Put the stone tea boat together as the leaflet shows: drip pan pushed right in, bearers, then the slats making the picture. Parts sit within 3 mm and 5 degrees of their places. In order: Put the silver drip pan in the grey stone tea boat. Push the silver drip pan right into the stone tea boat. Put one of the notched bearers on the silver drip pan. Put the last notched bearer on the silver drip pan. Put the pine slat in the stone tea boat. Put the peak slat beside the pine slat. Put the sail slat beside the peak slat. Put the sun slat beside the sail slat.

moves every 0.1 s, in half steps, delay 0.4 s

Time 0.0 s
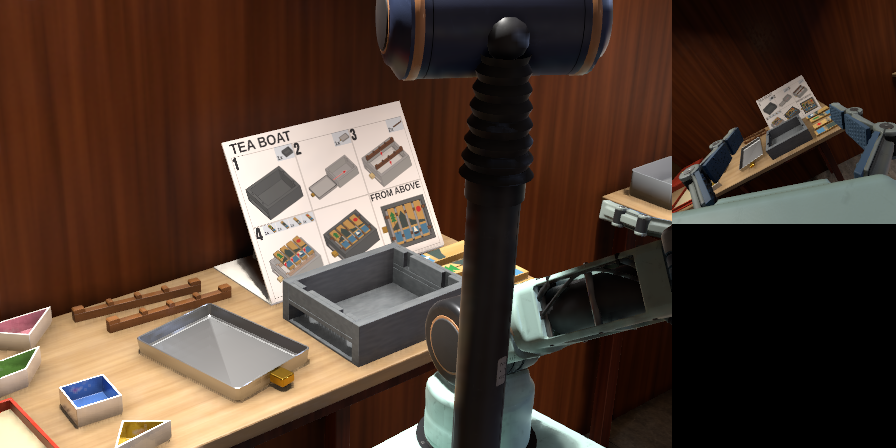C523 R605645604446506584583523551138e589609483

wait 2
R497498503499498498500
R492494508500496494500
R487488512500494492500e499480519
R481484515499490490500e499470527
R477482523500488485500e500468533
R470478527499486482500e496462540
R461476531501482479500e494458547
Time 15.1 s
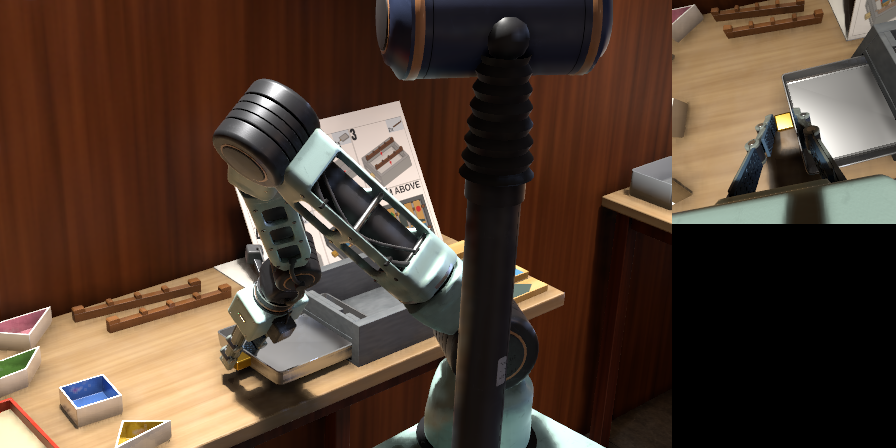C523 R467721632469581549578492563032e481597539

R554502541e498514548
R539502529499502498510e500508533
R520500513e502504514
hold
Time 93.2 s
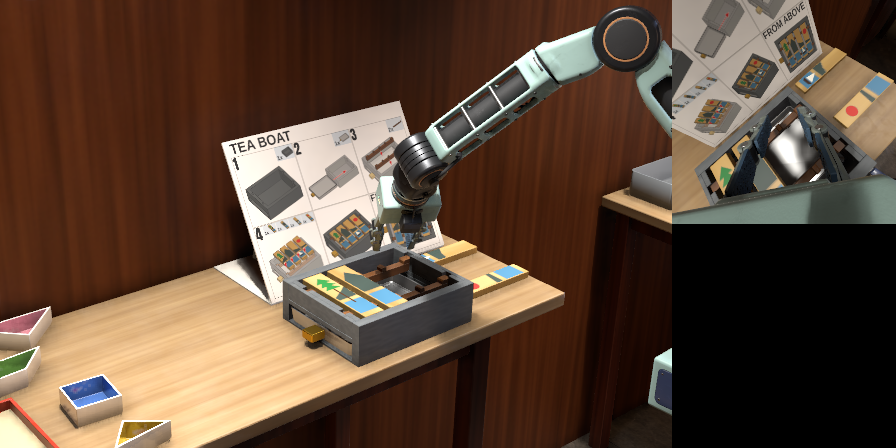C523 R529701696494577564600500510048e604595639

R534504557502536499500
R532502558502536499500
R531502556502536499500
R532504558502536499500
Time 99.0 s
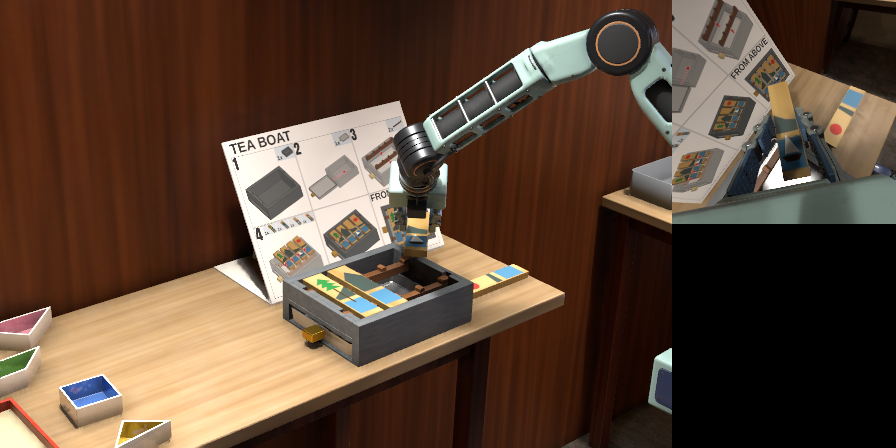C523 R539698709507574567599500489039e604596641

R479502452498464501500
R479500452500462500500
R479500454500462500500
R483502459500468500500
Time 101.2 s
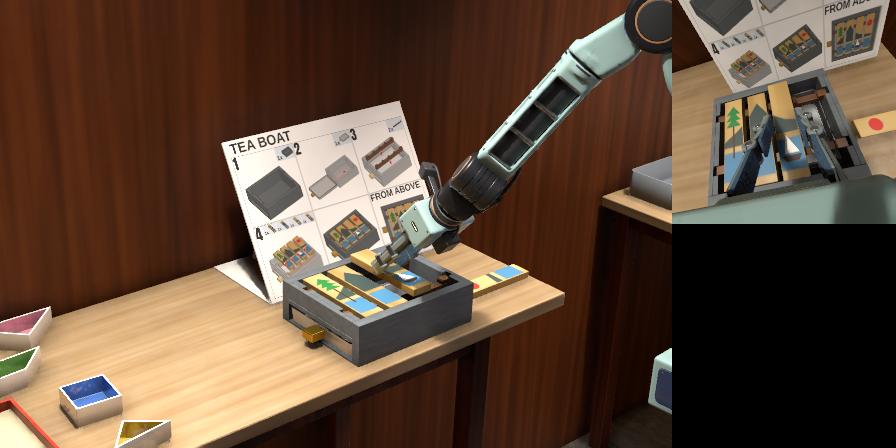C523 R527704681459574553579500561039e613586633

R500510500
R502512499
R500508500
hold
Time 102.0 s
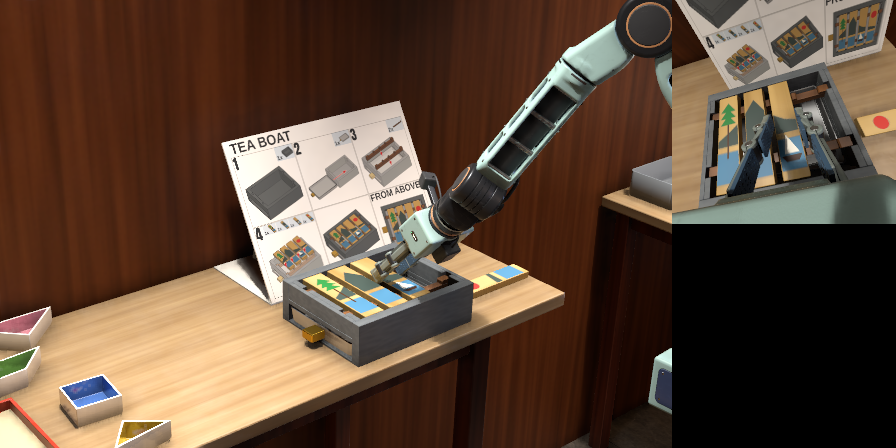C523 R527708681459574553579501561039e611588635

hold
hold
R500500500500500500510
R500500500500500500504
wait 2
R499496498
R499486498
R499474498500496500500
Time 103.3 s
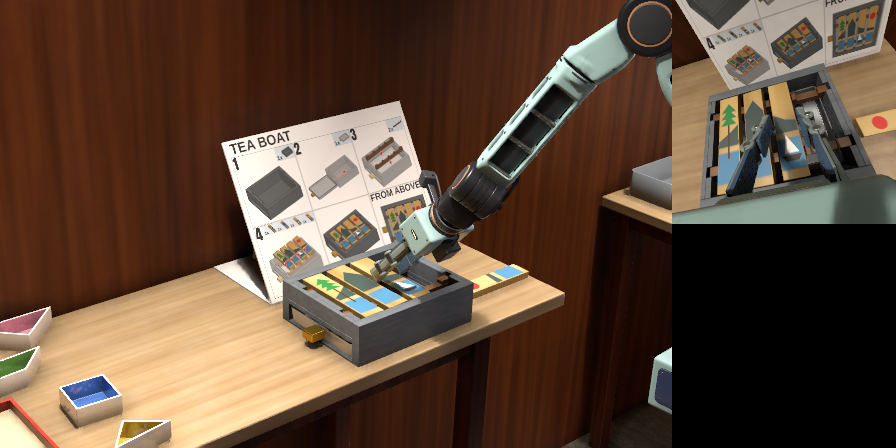C523 R527707681459574553579500561043e612588634

R543488505496466493500
R549506506494464493500
R553516507494464493500
R558518507496466491500
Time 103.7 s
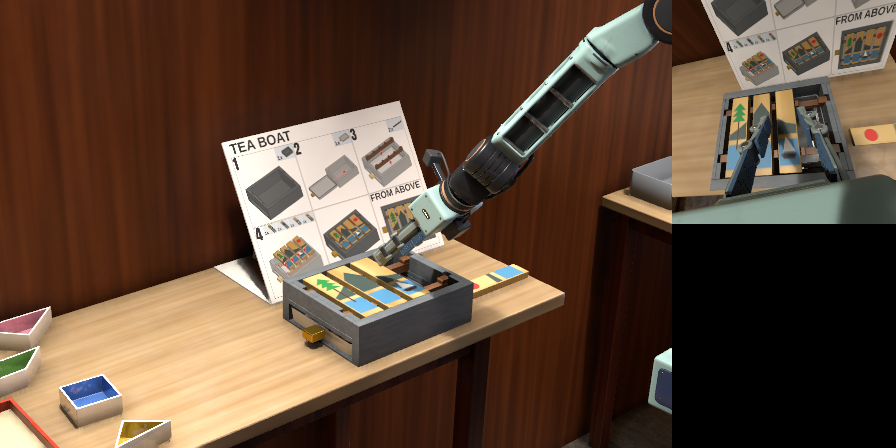C523 R529698681452575546569500572048e621582632

R558518507496466491500e528498520
R556518508496464493500e528502526
R556520516498464494500e520506528
R548518518498464494500e514508531
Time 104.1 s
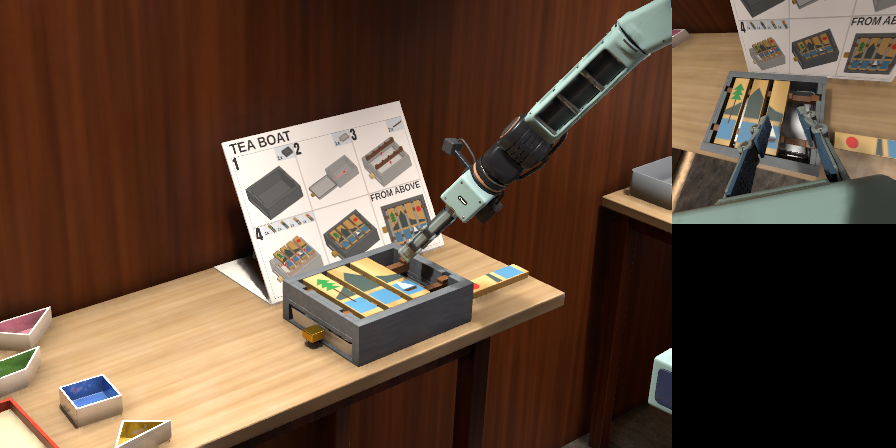C523 R539697682445579529547500588048e631579633

R545518521498464494500e512512536
R545518528499464498500e509516541
R542518532500464500500e508520547
R537516538500464500500
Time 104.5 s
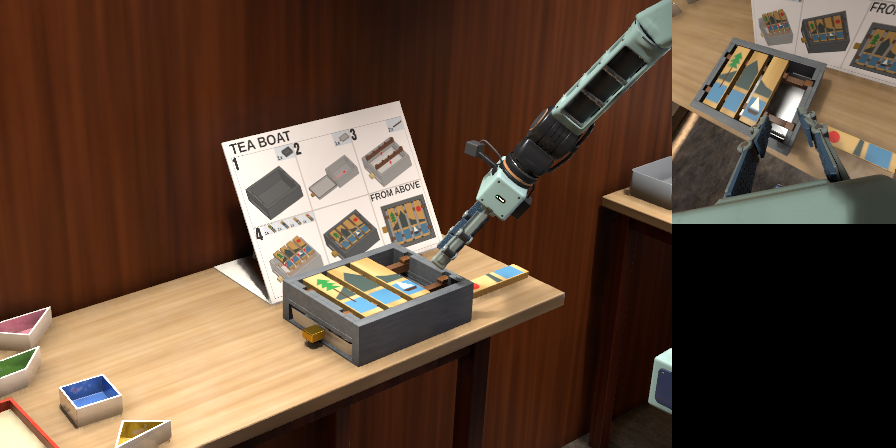C523 R550700684444582515525500597048e637579638

R536516542501464502500
R532516543499464504500
R529516546497464505500
R527518549497464505500
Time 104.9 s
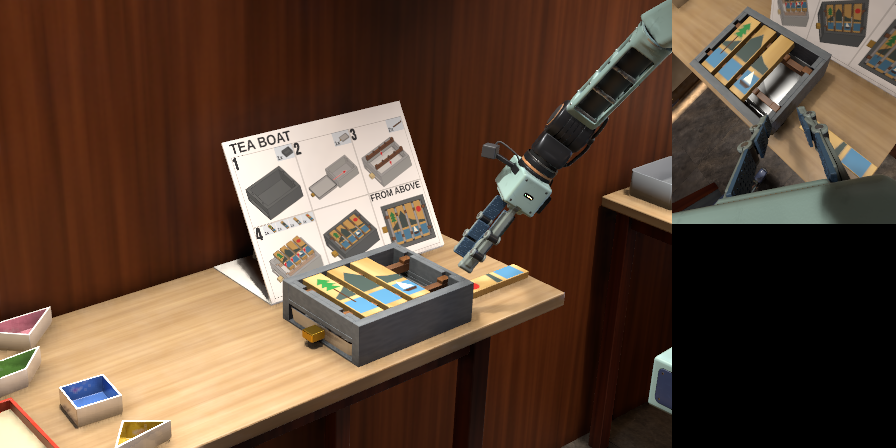C523 R561704690444583497494500600048e639582647

R527516549497464505500
R526514545497468505500
R523514539499472504500
R518518528499478504500
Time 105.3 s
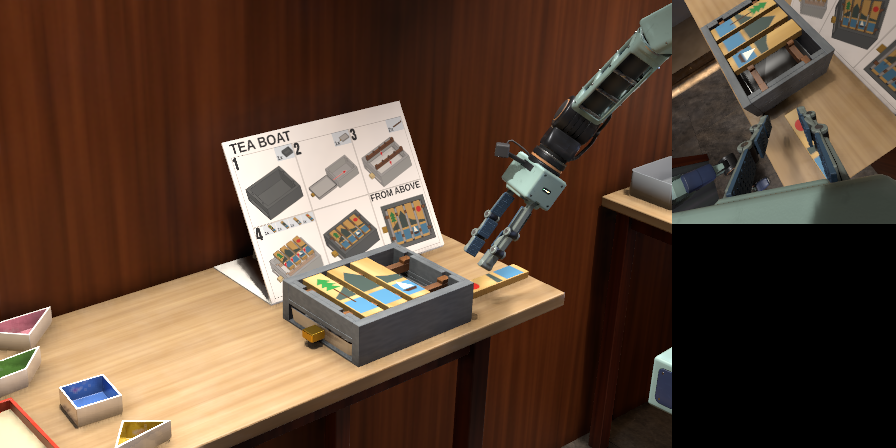C523 R568707700445581480466500594048e640590660

R510524516499488502500
R504524507500496500500
R501516504
R500508500500500500500
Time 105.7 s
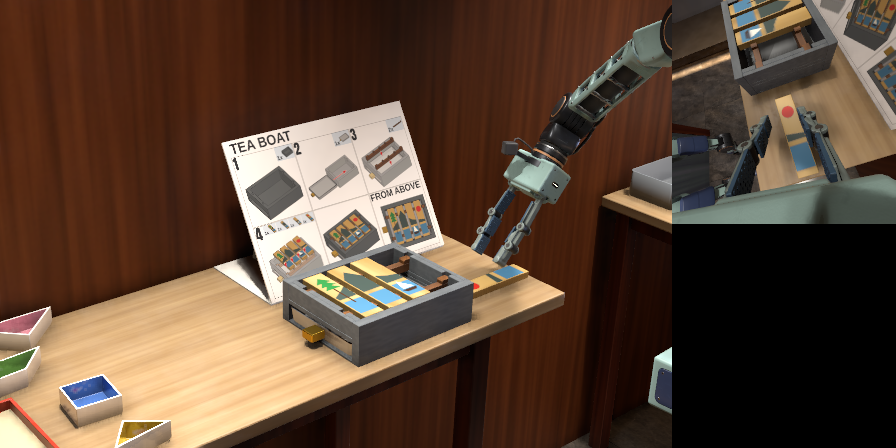C523 R573710709448579466445500584048e640601673

hold
hold
hold
hold
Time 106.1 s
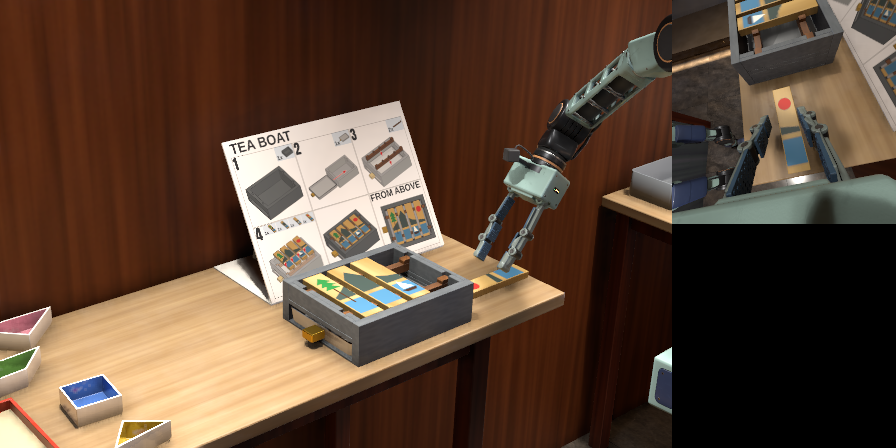C523 R575715712450578461438500579048e640607677

hold
R496516501
R492532502
R492536502
R496528501
R500514500
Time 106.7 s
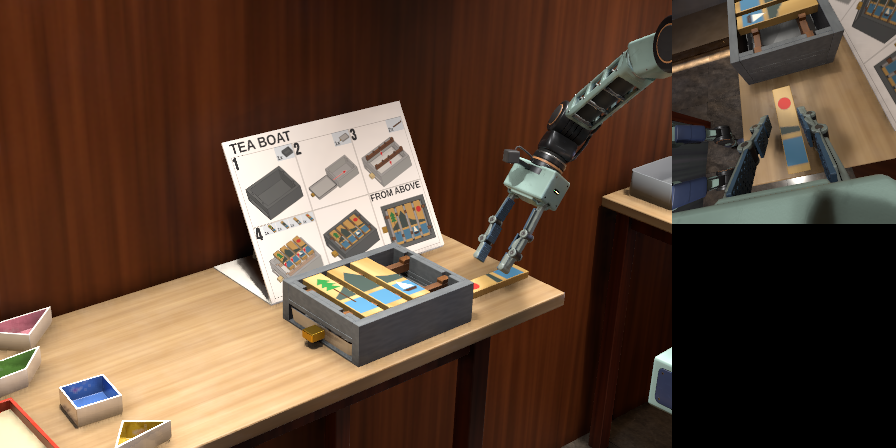C523 R575715712450578461438500579048e640607677

hold
hold
R500500500500502500460
R500500500500502500460
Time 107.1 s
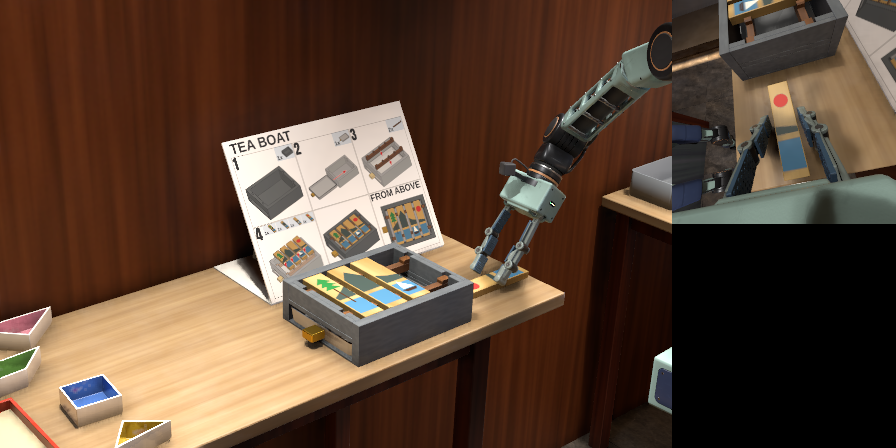C523 R574722712450578461438500579048e639611680

R500500500500500500460
R500500500500500500460
hold
hold
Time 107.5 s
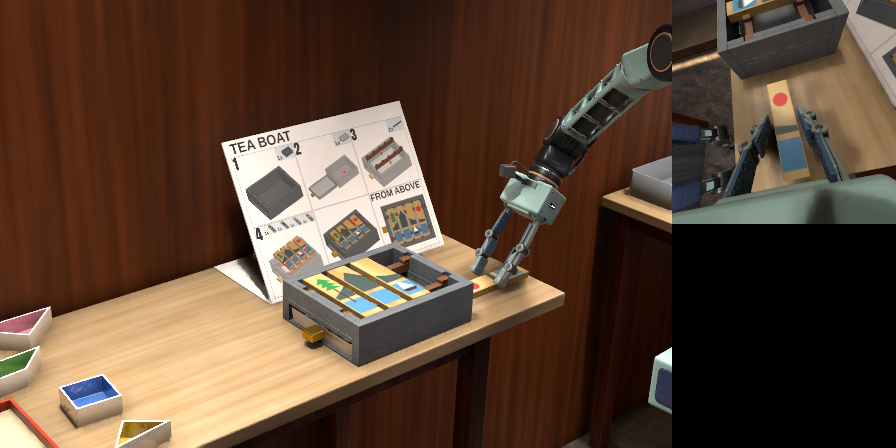C523 R574723712450578461439500579048e639611680

hold
hold
R500476500500508500500
R498452501500516500500
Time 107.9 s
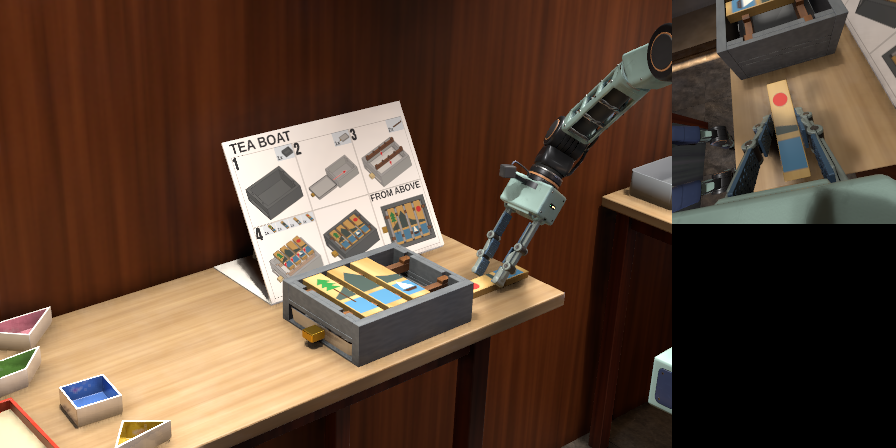C523 R574723712450578462439500579039e639611680

R498430501502526499500
R496420499500532500500
R493422496500534500500
R486438493498534501500
R476456488498534501500
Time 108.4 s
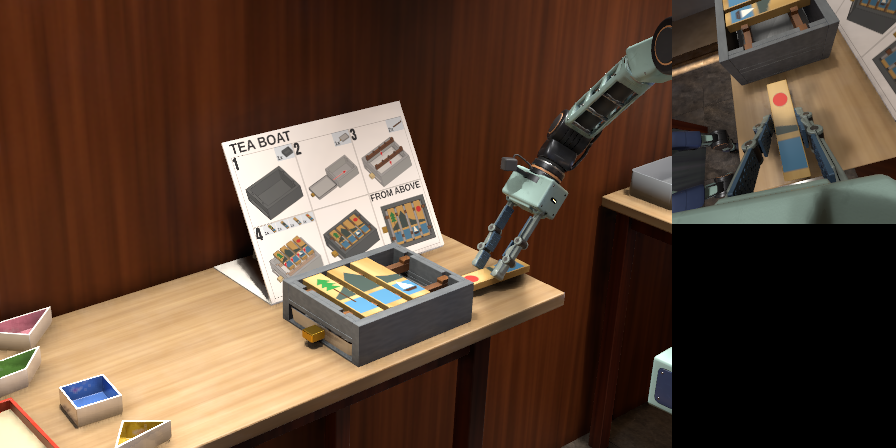C523 R574718712448578465444500583039e640607677

R471470485500536500500
R466484480500536500500
R463494479500536500500
R463498477500536500500
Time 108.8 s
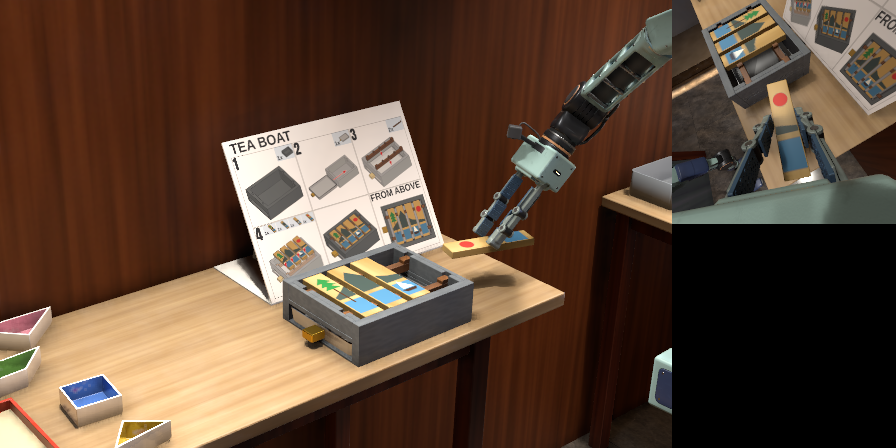C523 R572702711441578480467500594039e643593664

R462498475500534500500
R463498477500534500500
R463498479500536500500
R463498477500536500500
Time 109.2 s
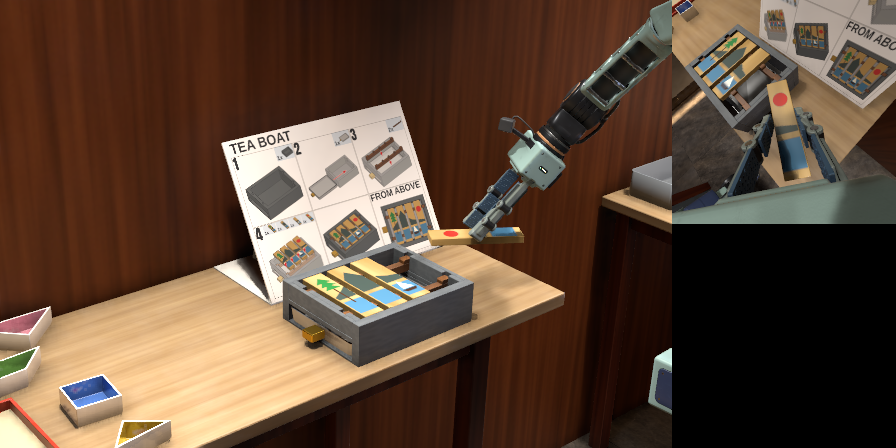C523 R566698708438578494491500600039e642585653

R462498475500536500500
R462500475500536500500
R463500477500536500500
R463500477500536500500e492504502
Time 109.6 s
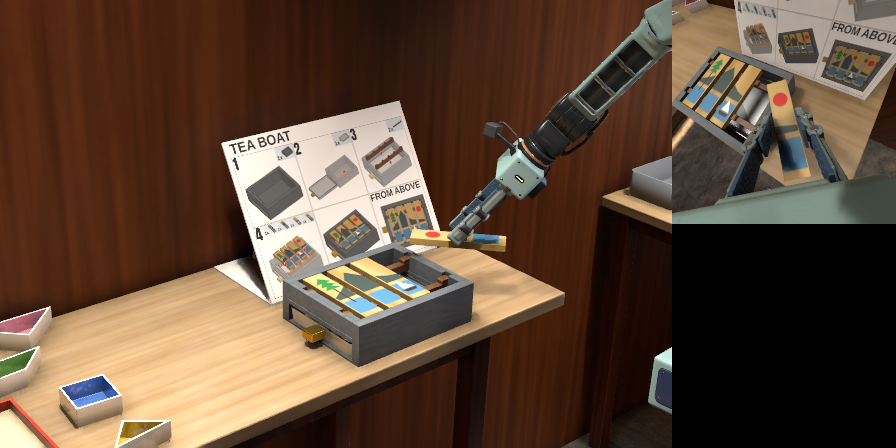C523 R558698703439578511518500598039e640581645

R463498477500534500500e490508509
R465498478500534500500e476508502
R463498477501534502500
R468502480501532502500
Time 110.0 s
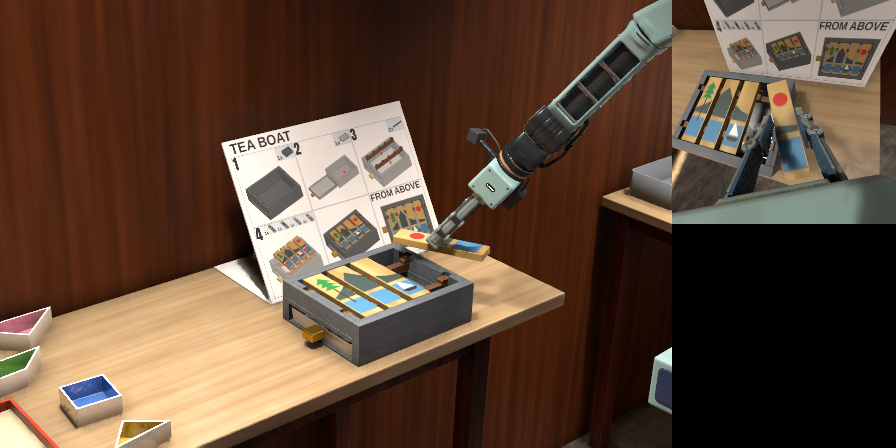C523 R549698697446578530548500588039e635580640

R475506484500524500500
R485516490500514500500
R493522496500508500500
R498518499
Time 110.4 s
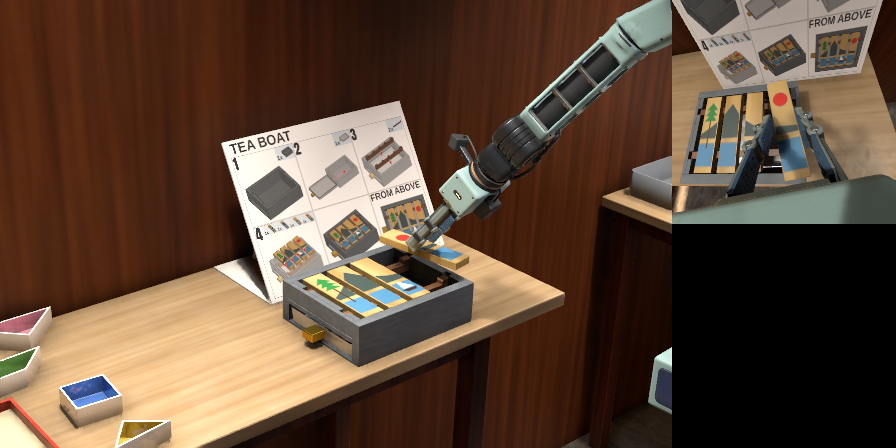C523 R542698692454579542567500574039e631581641

R500510500
hold
hold
hold
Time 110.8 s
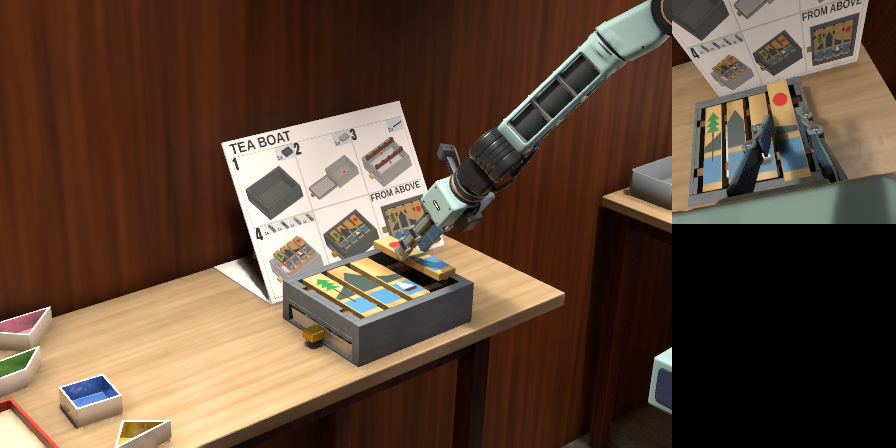C523 R537700689461578549578500562039e625584642

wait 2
R500502500
R498506501
R498510499502502499500
R498510499
R499510498500500500500
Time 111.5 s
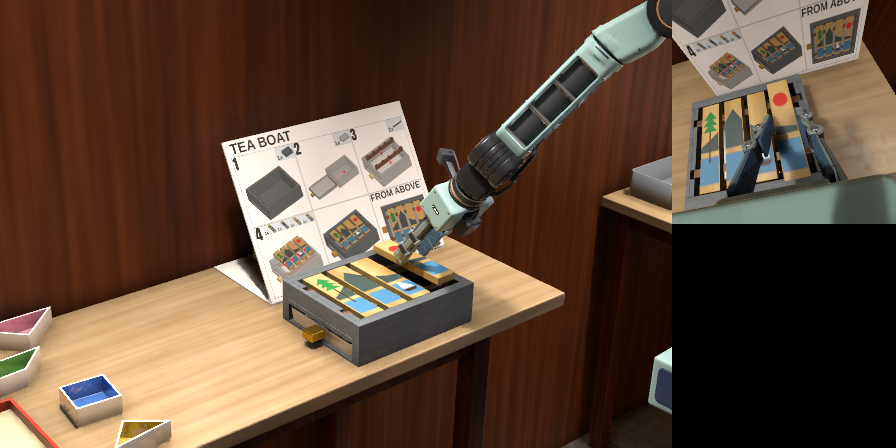C523 R537702689462579549579500562039e624585642

R500510500
R500512500
R500512500
R502510499
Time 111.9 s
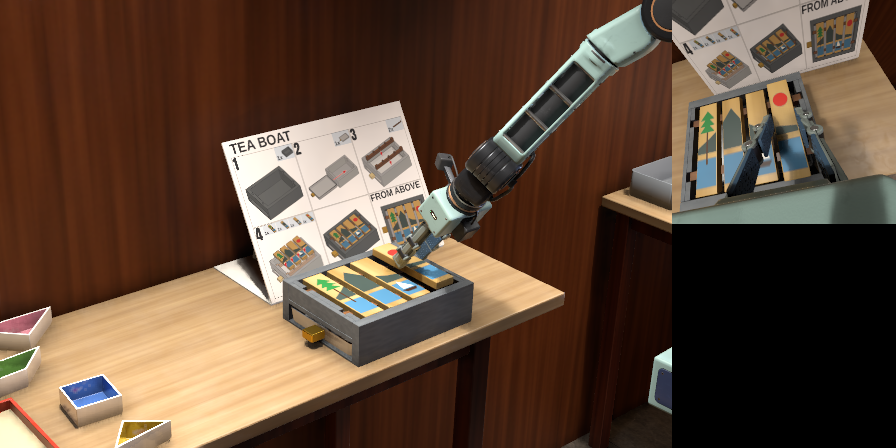C523 R537705689462578550579499561039e622586643

R502510499
R500508500
hold
R500500500
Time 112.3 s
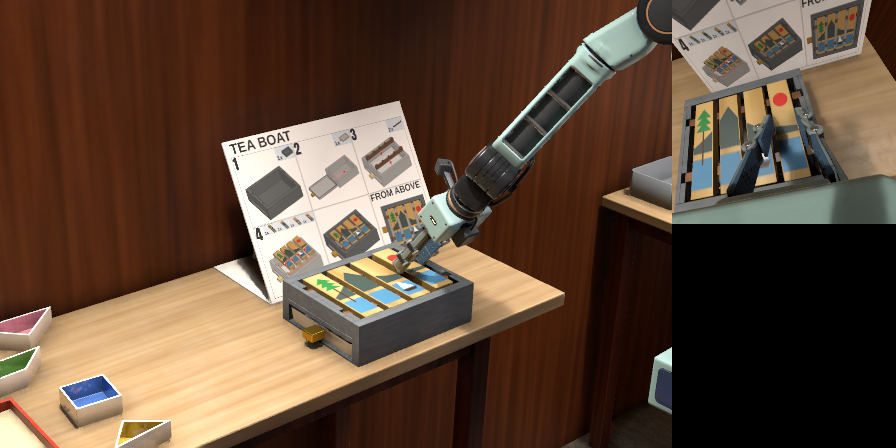C523 R537707689462578549579500561039e621587644

hold
hold
hold
hold
hold
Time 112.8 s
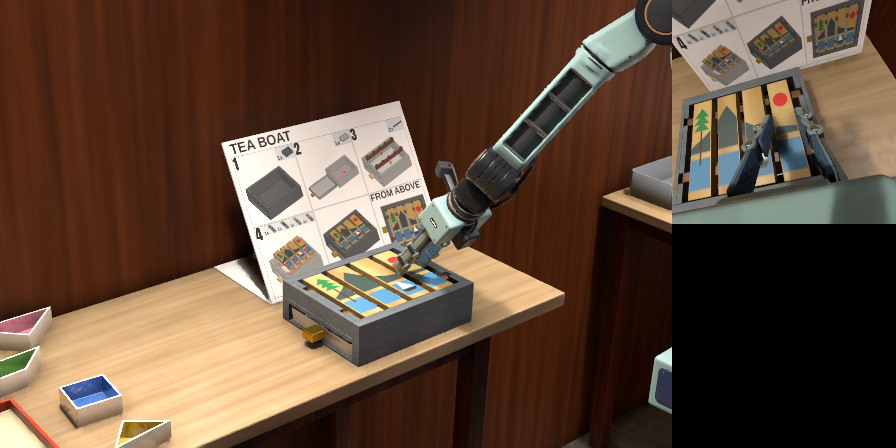C523 R537708689462578549579500561039e621587645

R500500500500500500510
R501500502500500500504
hold
R500500500
R500494500
R500486500
R500474500
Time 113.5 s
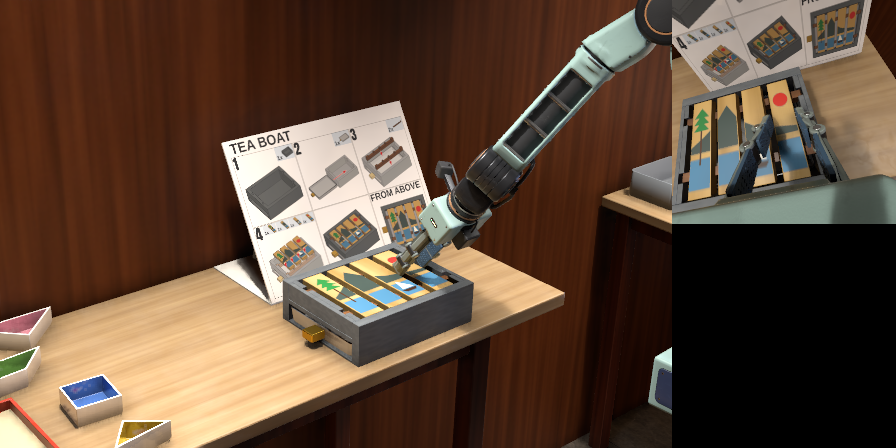C523 R537708689462578549579500561044e621587645

R501462498
R507450488500500500540
R516438475500500500540
R524436467500500500540
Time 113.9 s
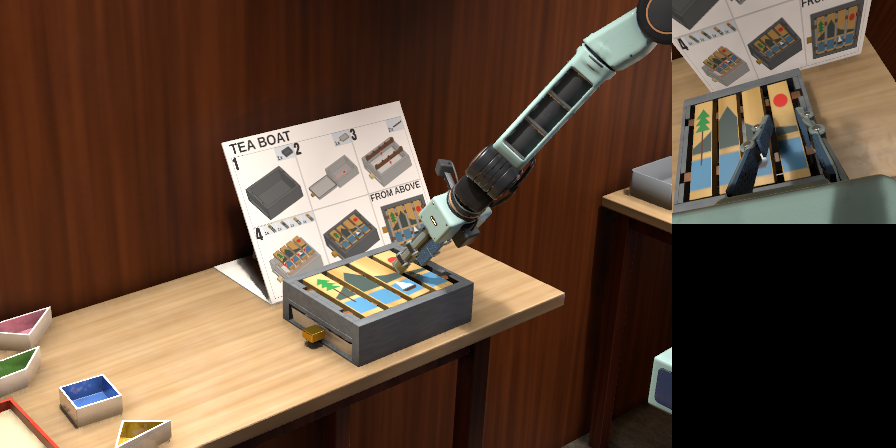C523 R537706689462578549579500561043e621587644

R531442461500500500536
R528456466
R518470475
R510482485
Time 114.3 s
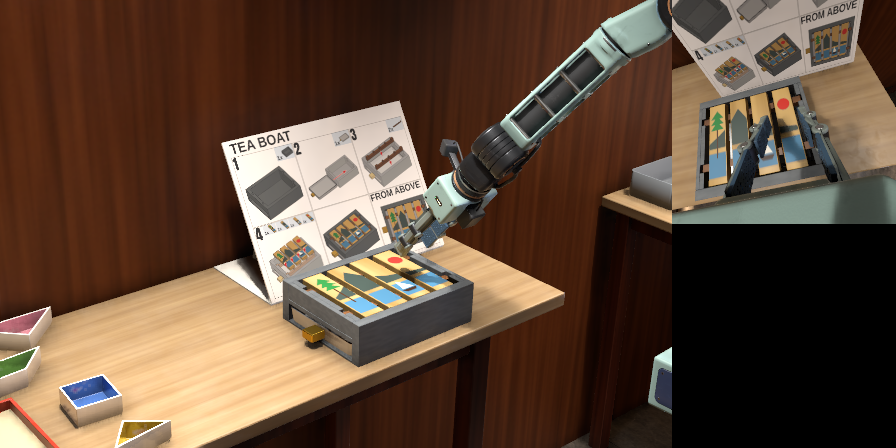C523 R539696686462578549579500561054e628581637

R506490492
hold
hold
hold
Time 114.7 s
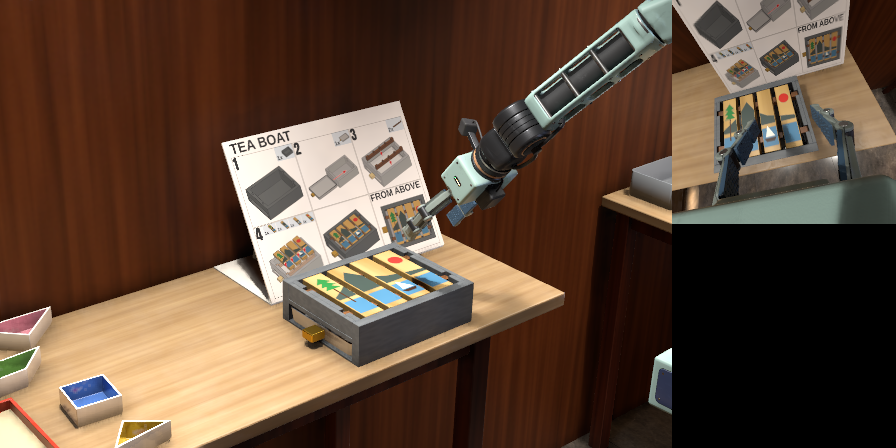C523 R544685679462578550579500561090e637575627

hold
hold
hold
hold
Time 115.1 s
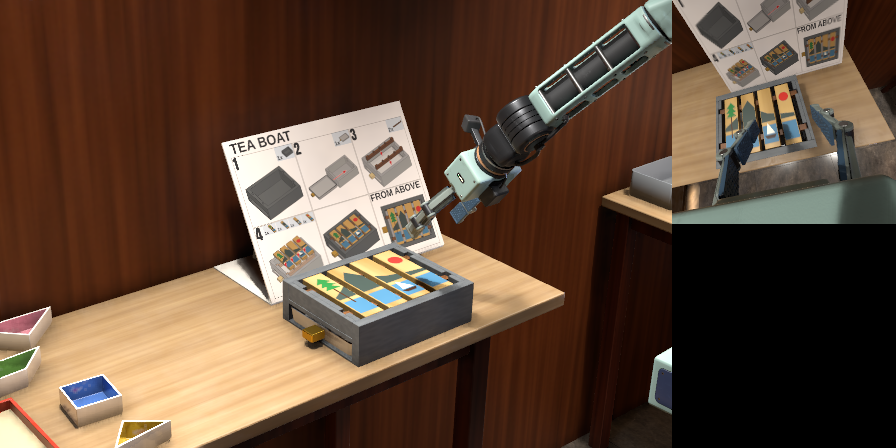C523 R545684678462578550579500561090e638575625

hold
hold
hold
hold
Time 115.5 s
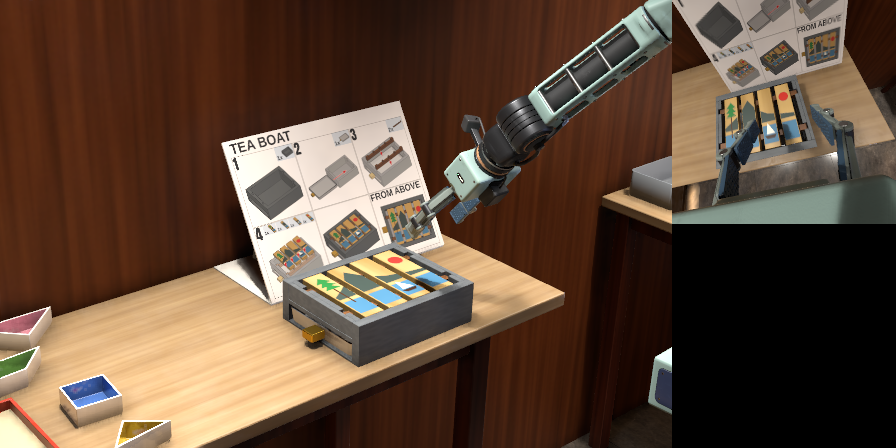C523 R545684678462578550579500561090e638575625

hold
hold
hold
hold
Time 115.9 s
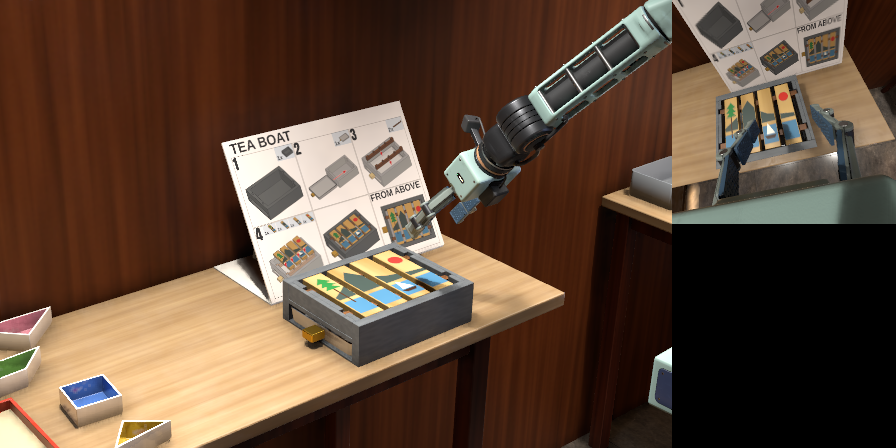C523 R545684678462578550579500561090e638575625

done
